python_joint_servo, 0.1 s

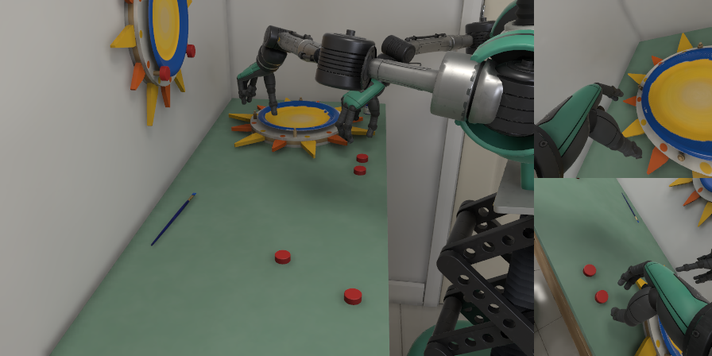R joints 70 62 -67 133 64 -61 20, 417 -89 62, 0 -1 -100, 64 76 -1, 43, tips 14 18 124, 24 76 126, 6 76 125, -10 40 66, -22 39 60. L joints 107 2 -103 51 84 -50 32, 689 -80 103, 1 -1 -100, -92 40 -2, 96, tips 15 12 123, 24 -106 124, 6 -106 125, -9 -40 66, -21 -39 60. Torso joints 192. Base. Camera 18 1131 603, 42 -78 -46, -89 -46 -3
right.servo_j([1.219, 1.088, -1.170, 2.321, 1.122, -1.064, 0.344])
right.gripper.move(0.043)
right.move_thumb(0.014, 0.018, 0.124)
right.move_index(0.024, 0.076, 0.126)
right.move_middle(0.006, 0.076, 0.125)
right.move_ring(-0.010, 0.040, 0.066)
right.move_little(-0.022, 0.039, 0.060)
left.servo_j([1.860, 0.029, -1.802, 0.890, 1.461, -0.865, 0.565])
left.gripper.move(0.096)
left.move_thumb(0.015, 0.012, 0.123)
left.move_index(0.024, -0.106, 0.124)
left.move_middle(0.006, -0.106, 0.125)
left.move_ring(-0.009, -0.040, 0.066)
left.move_little(-0.021, -0.039, 0.060)
torso.move(0.192)
base.move(0.000, 0.000, 0.000)

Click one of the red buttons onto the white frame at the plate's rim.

right.servo_j([1.215, 1.055, -1.182, 2.325, 1.145, -1.056, 0.278])
right.move_thumb(0.015, 0.018, 0.124)
right.move_little(-0.021, 0.039, 0.059)
left.move_index(0.024, -0.106, 0.125)
left.move_middle(0.007, -0.106, 0.125)
left.move_ring(-0.010, -0.041, 0.066)
